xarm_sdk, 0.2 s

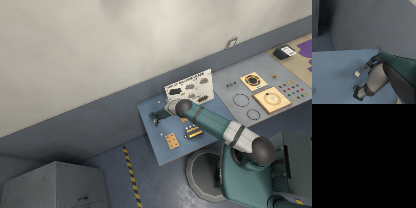R 639 -222 32, -9 1 -100, 94 -34 -9, 40, tips 15 9 120, 15 85 119, 6 44 74. Base. Camera 337 203 1205, 25 -43 -87, -95 -29 -13
arm.set_servo_cartesian([638.9, -221.8, 32.5, -174.9, 1.5, 70.2])
arm.set_gripper_position(353)
arm.move_thumb(15.4, 9.3, 119.7)
arm.move_index(14.8, 84.8, 119.0)
arm.move_middle(6.1, 43.5, 74.2)
base.move(0.0, 0.0, 0.0)

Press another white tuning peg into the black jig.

arm.set_servo_cartesian([654.7, -223.3, 23.3, -178.2, 2.7, 72.1])
arm.set_gripper_position(331)
arm.move_thumb(15.4, 11.3, 113.7)
arm.move_index(15.8, 80.8, 112.0)
arm.move_middle(6.2, 43.6, 74.3)
base.move(0.1, 0.0, 0.0)
